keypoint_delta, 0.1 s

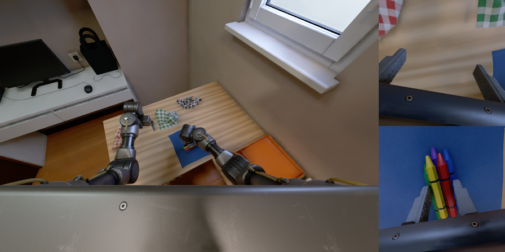R 12 803 341, 12 99 6, 45 0 -89, 37. L -291 716 423, 0 100 0, 100 0 0, 110. Base. Head 0 58. Camera 830, 0 85 53, 100 0 0

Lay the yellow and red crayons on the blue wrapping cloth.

R500500500 L500500500 B500500500
